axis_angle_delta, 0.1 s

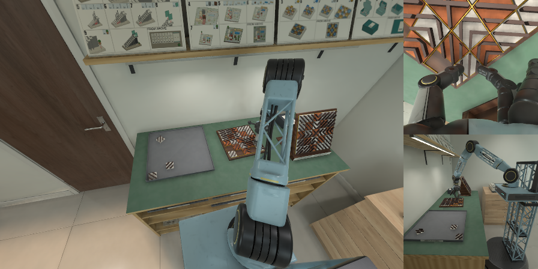R 646 -418 54, -1 -2 -100, 71 -70 1, 29, tips 0 -27 176, 30 122 159, 0 25 178, -30 122 159. Base. Head -14 47. Camera 17 184 920, 66 -17 -73, -24 -97 0

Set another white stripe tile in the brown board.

position: 0.0 0.0 1.0; gripper: 3.1; thumb: 0.0 -0.1 0.0; index: 0.0 0.2 -0.2; middle: 0.0 0.1 0.0; ring: 0.0 0.2 -0.2
base: 0.0 0.0 0.0
